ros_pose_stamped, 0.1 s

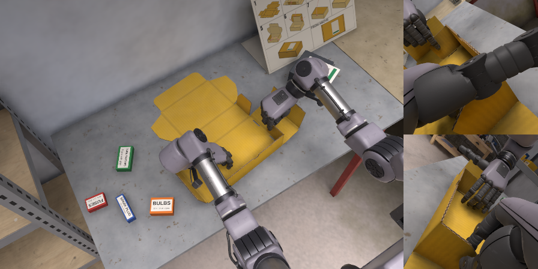R 543 -119 50, 5 18 -98, 1 98 18, 0, tips 15 39 123, 21 51 125, 5 44 63, -12 42 56, -28 39 51. L 518 106 16, -2 0 -100, -2 100 0, 58, tips 123 -11 37, 24 -87 125, 5 -81 124, -14 -81 122, -37 -92 108. Base. Camera 115 310 1028, 46 -20 -86, -52 -85 -8
right_pose: {position: {x: 0.5432, y: -0.1194, z: 0.0498}, orientation: {x: 0.005, y: 0.995, z: 0.092, w: 0.025}}
right_gripper: {position: 0.0000}
right_thumb: {thumb_x: 0.0155, thumb_y: 0.0393, thumb_z: 0.1234}
right_index: {index_x: 0.0207, index_y: 0.0509, index_z: 0.1254}
right_middle: {middle_x: 0.0050, middle_y: 0.0443, middle_z: 0.0632}
right_ring: {ring_x: -0.0117, ring_y: 0.0424, ring_z: 0.0560}
right_little: {little_x: -0.0276, little_y: 0.0394, little_z: 0.0511}
left_pose: {position: {x: 0.5181, y: 0.1063, z: 0.0164}, orientation: {x: 0.009, y: -1.000, z: 0.002, w: 0.012}}
left_gripper: {position: 0.0576}
left_thumb: {thumb_x: 0.1233, thumb_y: -0.0111, thumb_z: 0.0375}
left_index: {index_x: 0.0241, index_y: -0.0869, index_z: 0.1253}
left_middle: {middle_x: 0.0050, middle_y: -0.0806, middle_z: 0.1242}
left_ring: {ring_x: -0.0138, ring_y: -0.0810, ring_z: 0.1217}
left_little: {little_x: -0.0374, little_y: -0.0915, little_z: 0.1082}
base: {forward: 0.0000, left: 0.0000, turn_left: 0.000}

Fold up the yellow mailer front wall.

right_pose: {position: {x: 0.5416, y: -0.1173, z: 0.0463}, orientation: {x: 0.005, y: 0.995, z: 0.092, w: 0.027}}
right_gripper: {position: 0.0006}
right_thumb: {thumb_x: 0.0170, thumb_y: 0.0531, thumb_z: 0.1184}
right_index: {index_x: 0.0198, index_y: 0.0334, index_z: 0.1168}
right_middle: {middle_x: 0.0050, middle_y: 0.0445, middle_z: 0.0630}
right_ring: {ring_x: -0.0116, ring_y: 0.0426, ring_z: 0.0558}
right_little: {little_x: -0.0274, little_y: 0.0396, little_z: 0.0509}
left_pose: {position: {x: 0.5082, y: 0.1174, z: -0.0021}, orientation: {x: 0.012, y: -0.999, z: -0.027, w: 0.027}}
left_gripper: {position: 0.0425}
left_thumb: {thumb_x: 0.1238, thumb_y: -0.0116, thumb_z: 0.0376}
left_index: {index_x: 0.0227, index_y: -0.0746, index_z: 0.1249}
left_middle: {middle_x: 0.0050, middle_y: -0.0795, middle_z: 0.1272}
left_ring: {ring_x: -0.0142, ring_y: -0.0808, ring_z: 0.1217}
left_little: {little_x: -0.0380, little_y: -0.0920, little_z: 0.1080}
base: {forward: 0.0000, left: 0.0001, turn_left: 0.000}
